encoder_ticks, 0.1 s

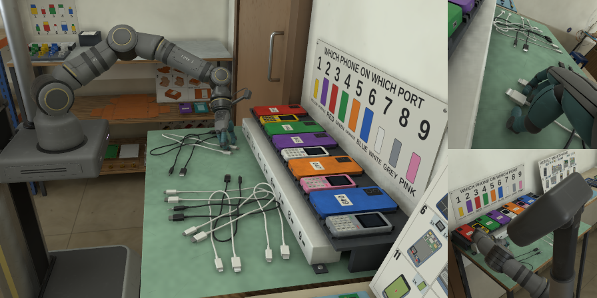R joints -28 56 -47 74 -6 61 127, 575 -136 1, 32 -19 -93, -50 -87 0, 15, tips 14 20 91, 14 59 91, 5 36 62. Torso joints 467. Base. Camera 405 -1085 502, 14 88 -46, 99 -15 1
1733,2680,1518,2890,1978,2747,3491,15,14,20,91,14,59,91,5,36,62,467,0,0,2048

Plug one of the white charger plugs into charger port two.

1734,2684,1522,2890,1979,2739,3490,16,14,19,91,14,58,92,5,36,62,467,0,0,2048
